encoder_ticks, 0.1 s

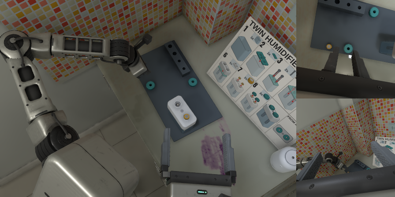R joints 79 12 -33 122 -118 71 41, 363 80 544, 40 91 -10, 89 -41 -17, 110. L joints 43 103 -56 119 -98 56 29, 368 452 150, 36 4 -93, 10 -100 0, 30. Torso joints 471. Base. Camera 258 -7 1108, 8 34 -94, 93 -36 -5
2952,2185,1672,3433,702,2860,2509,110,2537,3219,1413,3404,935,2686,2378,30,471,0,0,2048

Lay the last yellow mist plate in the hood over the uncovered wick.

2952,2185,1672,3433,701,2860,2509,110,2505,3226,1335,3353,912,2582,2364,30,471,0,0,2048
